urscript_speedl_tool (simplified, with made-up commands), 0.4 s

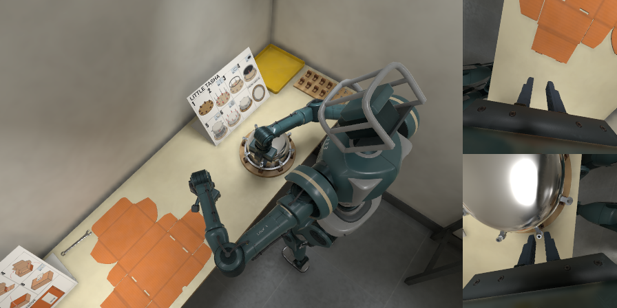R 58 1256 650, 0 100 0, 83 0 -55, 18. L -172 1216 454, -1 100 -1, -85 0 53, 26. Base. Camera 1381, -6 88 48, 100 6 0

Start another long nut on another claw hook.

right: speedl(in_tool([0.221, 0.054, -0.017, 0.00, 0.01, 0.05]), a=5)
right: rq_move(212)
left: speedl(in_tool([0.000, 0.000, 0.000, 0.00, 0.00, 0.00]), a=5)
left: rq_move(194)
set_base([0.000, 0.000, 0.000])
